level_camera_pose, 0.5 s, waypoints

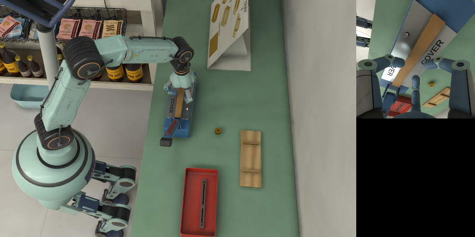R -24 1245 904, 2 100 -3, 99 -2 -12, 41, tips 0 -32 132, 22 14 131, -22 13 131. Base. Camera 1334, -3 84 54, 100 4 0
R494811476502600497599498488041t500500500i500500500m500500500 B500500500

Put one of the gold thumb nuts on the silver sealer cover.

R509808463501600497587500549042t500502501i502501501m498501500
